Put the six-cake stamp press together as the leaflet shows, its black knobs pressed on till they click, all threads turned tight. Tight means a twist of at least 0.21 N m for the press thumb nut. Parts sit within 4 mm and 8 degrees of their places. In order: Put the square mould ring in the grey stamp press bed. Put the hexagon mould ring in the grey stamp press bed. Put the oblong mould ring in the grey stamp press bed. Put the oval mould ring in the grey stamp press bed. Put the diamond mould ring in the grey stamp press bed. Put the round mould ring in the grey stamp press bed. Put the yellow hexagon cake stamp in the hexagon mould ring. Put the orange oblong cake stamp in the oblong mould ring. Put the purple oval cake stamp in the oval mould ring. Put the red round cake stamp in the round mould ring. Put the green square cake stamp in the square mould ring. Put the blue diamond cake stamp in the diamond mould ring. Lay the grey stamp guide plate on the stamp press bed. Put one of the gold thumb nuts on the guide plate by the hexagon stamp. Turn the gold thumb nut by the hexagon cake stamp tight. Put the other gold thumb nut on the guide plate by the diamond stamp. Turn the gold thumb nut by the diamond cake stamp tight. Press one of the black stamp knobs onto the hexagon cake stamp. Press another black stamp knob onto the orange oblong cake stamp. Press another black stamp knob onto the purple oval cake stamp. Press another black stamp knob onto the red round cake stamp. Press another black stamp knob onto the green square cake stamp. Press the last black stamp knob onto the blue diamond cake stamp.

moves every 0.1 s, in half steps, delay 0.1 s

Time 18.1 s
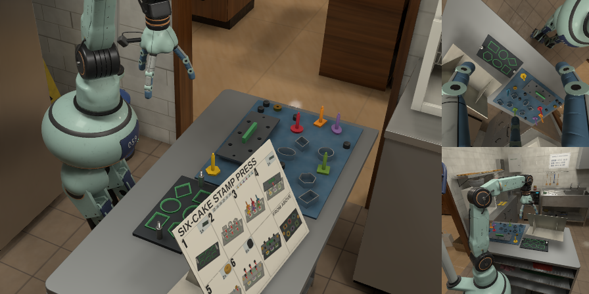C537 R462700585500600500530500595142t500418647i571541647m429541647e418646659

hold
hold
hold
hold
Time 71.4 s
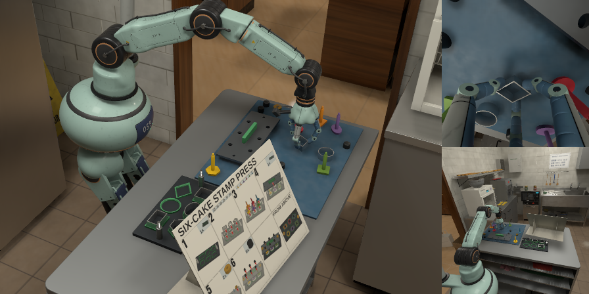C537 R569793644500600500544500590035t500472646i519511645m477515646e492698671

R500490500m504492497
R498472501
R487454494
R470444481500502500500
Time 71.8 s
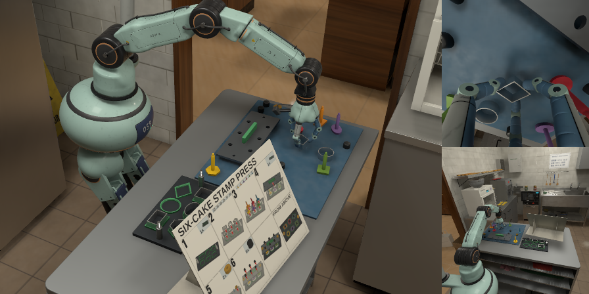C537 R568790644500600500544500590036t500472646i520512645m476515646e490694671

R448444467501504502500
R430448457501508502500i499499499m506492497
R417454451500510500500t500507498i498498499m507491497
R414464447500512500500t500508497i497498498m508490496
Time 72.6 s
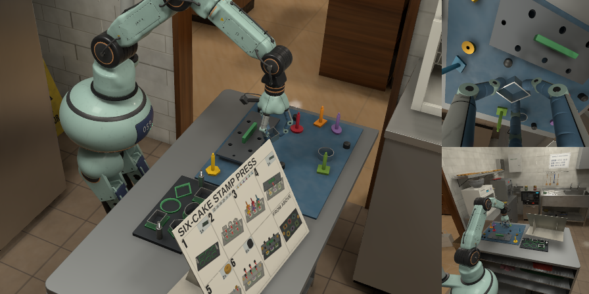C537 R537772624501600499557500582035t500472646i519511644m476514646e468670665

R408488443501514504500
R411490444501514502500
R411492444499516503500
R408496443499516503500
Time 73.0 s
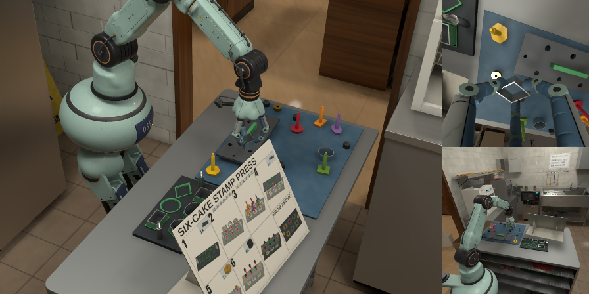C537 R520769613500600499565501576035t500472646i519511644m476514646e461666663

R408500443499514503500
R408502443499514503500t500509497i498499500m508489496
R409506445499514503500
R408512443499514503500
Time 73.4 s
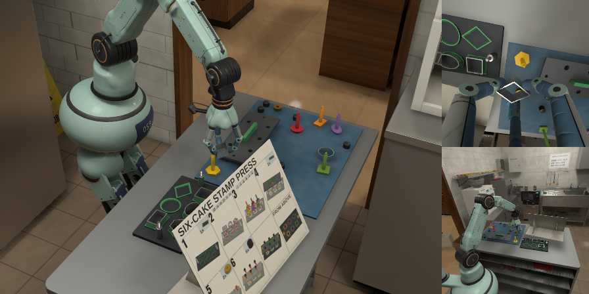C537 R497769598499600499574502567035t500473646i519511644m476514646e450662657

R413520446499512503500
R416530449499508503500
R432542458
R459552472
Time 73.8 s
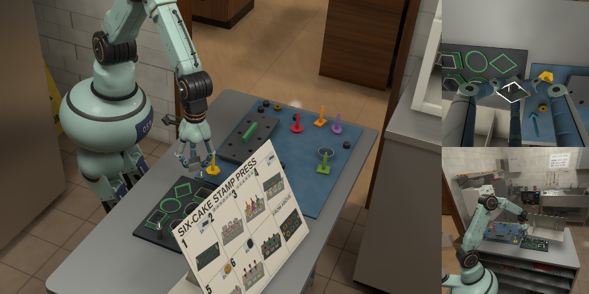C537 R479774587498600499579502561035t500473646i518511644m475514646e445664650

R481552488
R494540496
R500524500
R500510500t500508497i499499499
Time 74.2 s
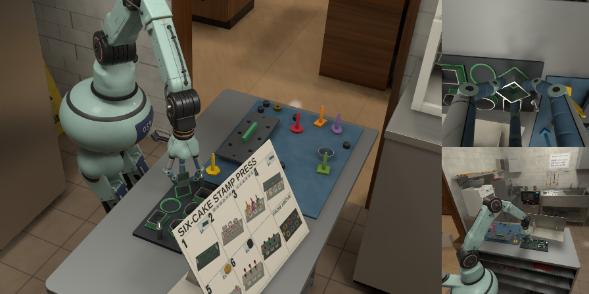C537 R475784584497600499579503561035t500473646i518511644m475514646e446668646

R500502500
hold
hold
hold
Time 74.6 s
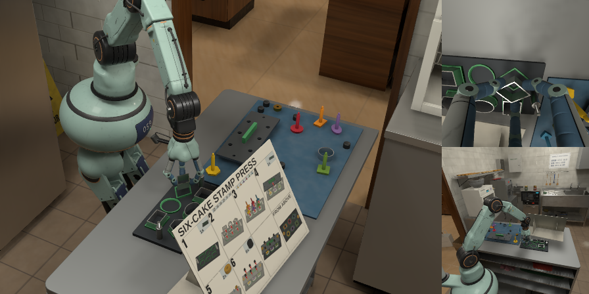C537 R475785584497600498579503561035t500472646i519511644m475514646e447668646

R500502500
R498506501500498500500i500499500
R498510501499496498500
R498510501501494497500
R498510501501494497500
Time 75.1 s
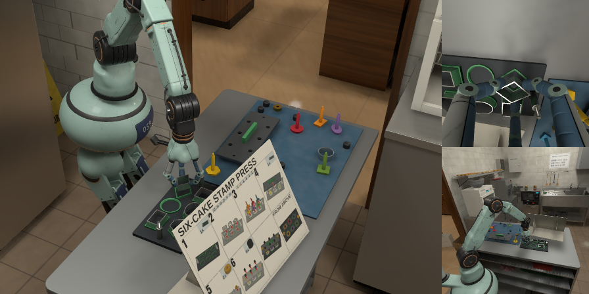C537 R474787584498600499577502564036t500472646i519510644m475514646e447668645

R500510500499496498500
R500510500500496500500
R500510500
R500510500
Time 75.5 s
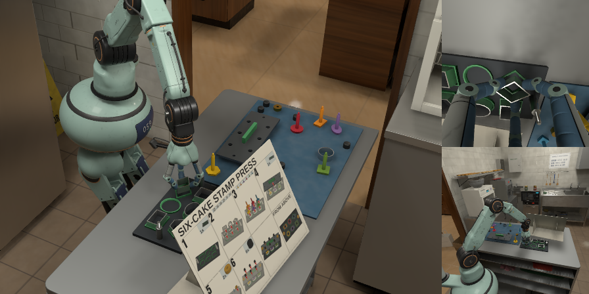C537 R474789584499600499575502566036t500472646i519510644m475514646e447669644

R498512501
R498512501
R500510500
R502510499
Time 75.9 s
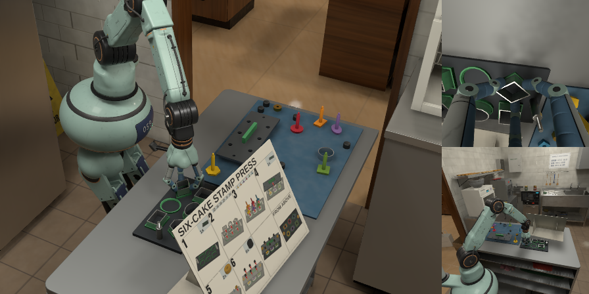C537 R474791584499600499575502566036t500472646i519510644m475514646e447670643

R500510500
R500508500
hold
R500500500
hold
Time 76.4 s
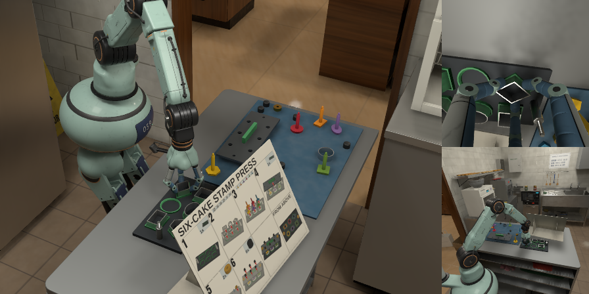C537 R474792584499600499575502566036t500472646i519510644m476514646e448671643

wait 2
Ri500501500
hold
Rm508492496
Rt500503499m504496499
R500500500t500499500m499500500
R500498500t500497500i502501500m498501500
R500496500t500496500i504502500m496502500
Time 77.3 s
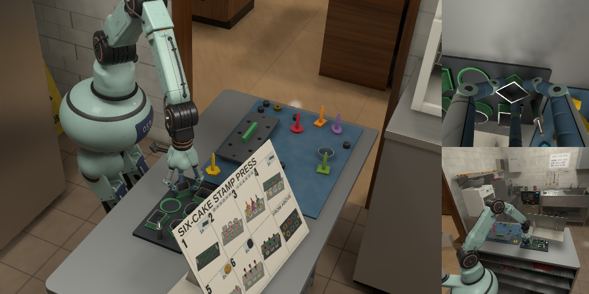C537 R474792584499600499575502566038t500471646i519511644m475515646e448671643

R500484500t500490500i511506501m492504500
R500468500i511506502
R510452505t500495500i509506502m495503500
R527444512i505503501
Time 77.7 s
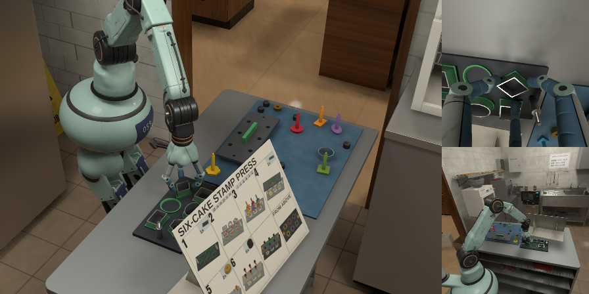C537 R475787584499600499575502566056t500462646i529516646m468518647e447669645

R553446520i503502500
R576452529499502498500i502501500
R588464535499502496500
R593474535500502494500
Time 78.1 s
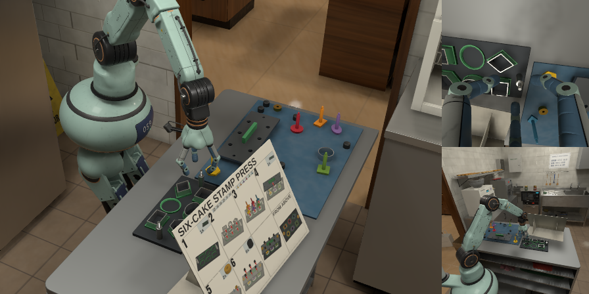C537 R490775590500600498576502565060t500462646i533519646m467519647e450665653

R595480535500504494500
R597484536500504494500
R595490537500502494500
R596494539500502494500
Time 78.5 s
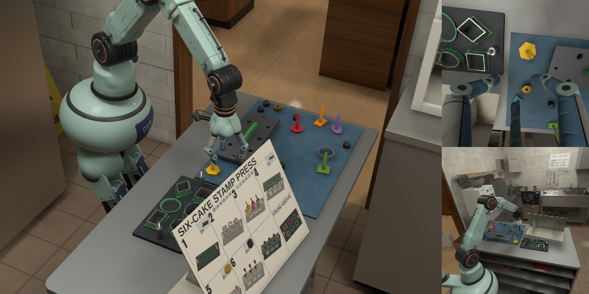C537 R511772599504600497577499563060t500462646i533519646m467519647e457667657

R596496539500504494500
R598496538498504494500
R598500538498502494500
R597502536499502492500
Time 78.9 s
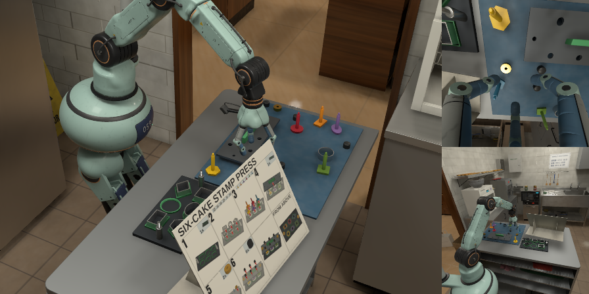C537 R530771606507600496579497561060t500462646i533519646m467519647e464670659

R595504537499504492500
R595506537500504494500
R595510537498502494500
R597512536497502492500
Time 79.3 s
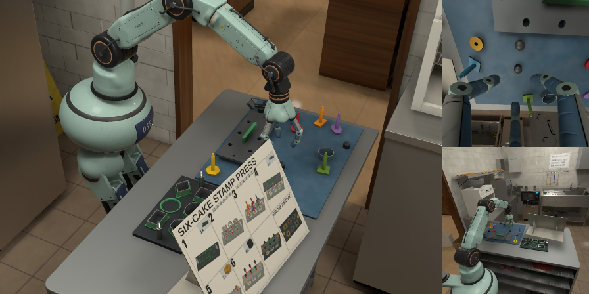C537 R554772616511599495580494559060t500462646i533519646m467519647e477680661

R595516537499504492500
R593520535500504494500
R590526534498502494500
R588530535
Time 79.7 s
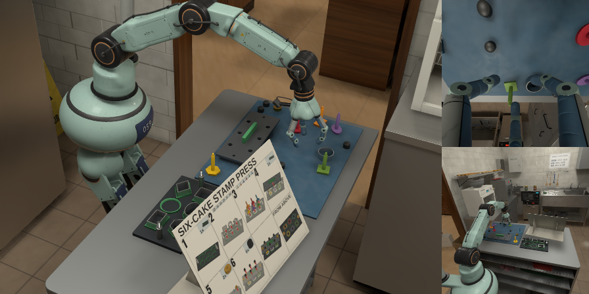C537 R574776624514599494581492558060t500462646i533519646m467519647e488695664

R576534529499502496500
R558538520
R538536512
R519530506
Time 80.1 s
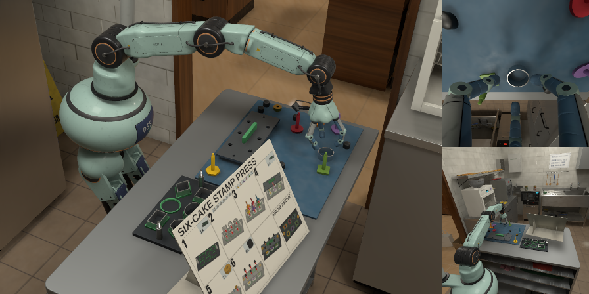C537 R587784629515599493582491557060t500462646i533519646m467519647e496714665

R508520504
hold
hold
hold
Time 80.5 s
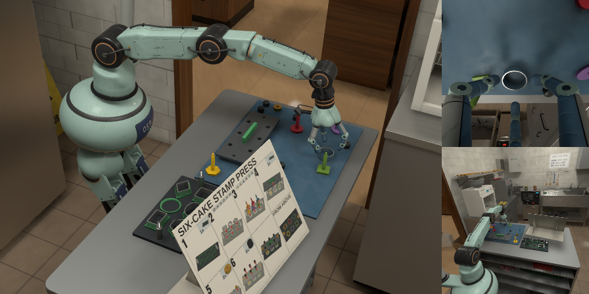C537 R588787630516598493582491557060t500462646i533519646m467519647e497716665

hold
R499510498
R499520498
R499526498500498500500
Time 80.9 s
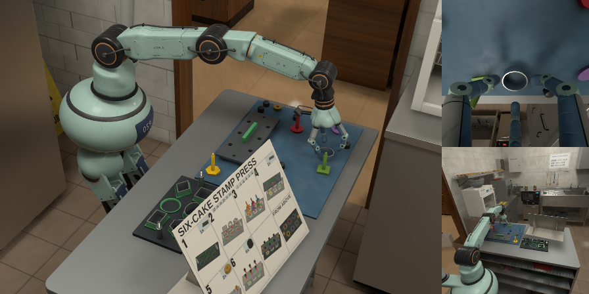C537 R588789629516598493582491557060t500462646i533519646m467519647e497717665

R499524498
R499522498
R500518500
R500510500
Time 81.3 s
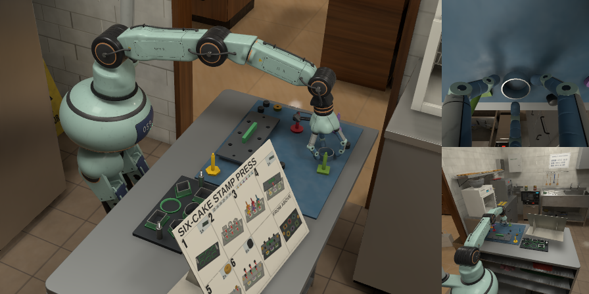C537 R588794629516598494581491558060t500462646i533519646m467519647e497719665

hold
hold
Rt500504500i496498500m504498500
hold
Rt500504500i496498500m504498500
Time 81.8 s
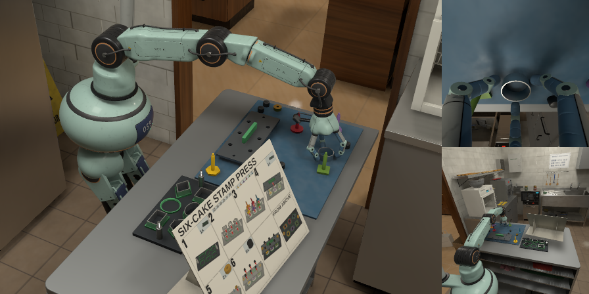C537 R588794629516598493581491558055t500465646i531518646m469518647e497718665

Rt500504500i496498500m504498500
Rt500504500i496498500m504498500
Rt500504500m504498500
Rt500502500i497498499m504498499
Rt500505498i492495497m508495497
Rt500507497i489493496m511493496
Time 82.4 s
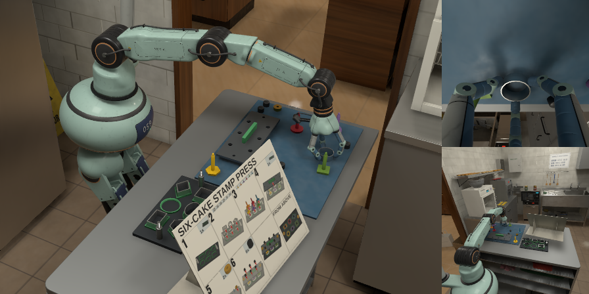C537 R588794629516598493581491558048t500468647i528516647m472516647e497718665

Ri490494496m510494496
Rt500507498
Ri490495497
hold
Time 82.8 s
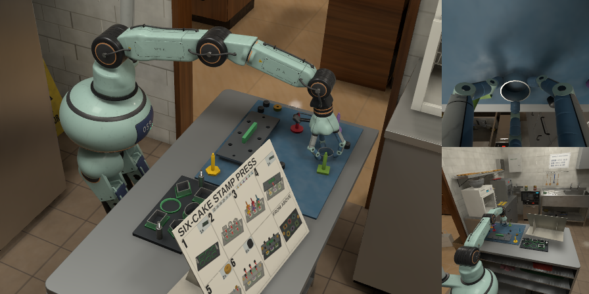C537 R588794629516598493581491558046t500468646i527515646m473515646e497718665

R500496500
R500480500
R500460500
R492440496
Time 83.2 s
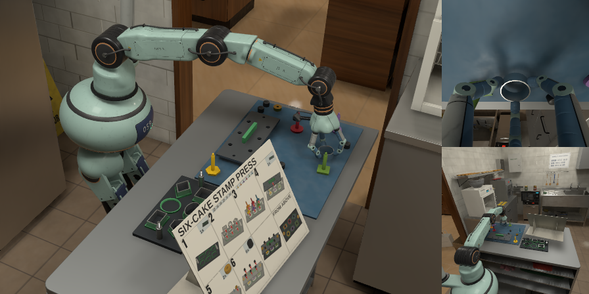C537 R588791629516598493581490558046t500468646i527515646m473515646e497718665

R480426490
R454424478
R431432467501502502500
R415446458501504502500
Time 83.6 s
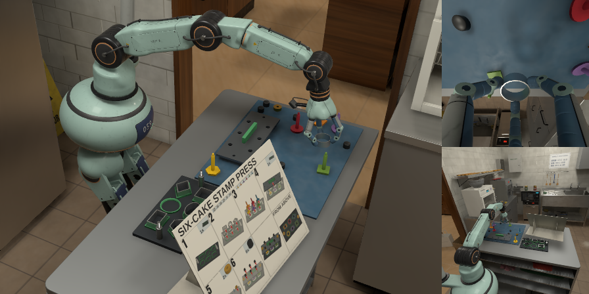C537 R579774625516598493582490557046t500468646i527515646m473515646e490699664

R408460454501504502500
R406472454501504502500
R406478454501506502500
R405484453501506502500
